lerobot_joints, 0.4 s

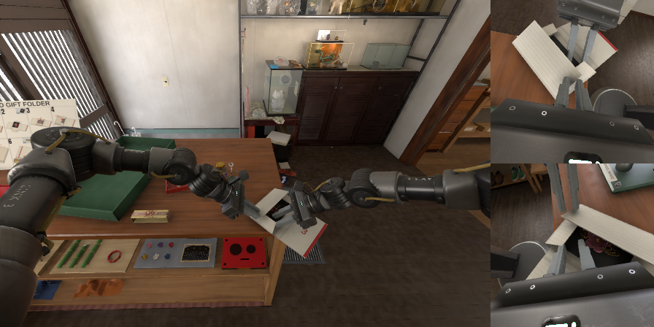R joints 93 26 -125 93 -11 24 -115, 524 -27 19, -11 76 -64, 98 19 5, 24. L joints 90 35 -109 108 -26 3 -102, 518 47 48, 11 -71 -69, -99 -13 -2, 12. Torso joints 647. Base. Camera 129 16 556, 78 13 -61, 17 -99 0
{"right_j1.pos": 92.8, "right_j2.pos": 25.8, "right_j3.pos": -124.6, "right_j4.pos": 93.3, "right_j5.pos": -10.7, "right_j6.pos": 24.1, "right_j7.pos": -114.5, "right_grip.pos": 21, "left_j1.pos": 89.7, "left_j2.pos": 34.7, "left_j3.pos": -109.0, "left_j4.pos": 107.7, "left_j5.pos": -26.3, "left_j6.pos": 2.6, "left_j7.pos": -101.9, "left_grip.pos": 11, "t1.pos": 646.8, "forward.pos": 0.0, "left.pos": 0.0, "turn_left.pos": 0.0}

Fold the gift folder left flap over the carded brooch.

{"right_j1.pos": 95.1, "right_j2.pos": 25.8, "right_j3.pos": -124.5, "right_j4.pos": 94.4, "right_j5.pos": -13.5, "right_j6.pos": 25.0, "right_j7.pos": -110.9, "right_grip.pos": 22, "left_j1.pos": 85.6, "left_j2.pos": 37.8, "left_j3.pos": -109.1, "left_j4.pos": 107.0, "left_j5.pos": -22.2, "left_j6.pos": 4.2, "left_j7.pos": -105.8, "left_grip.pos": 12, "t1.pos": 645.1, "forward.pos": 0.1, "left.pos": 0.0, "turn_left.pos": -0.1}
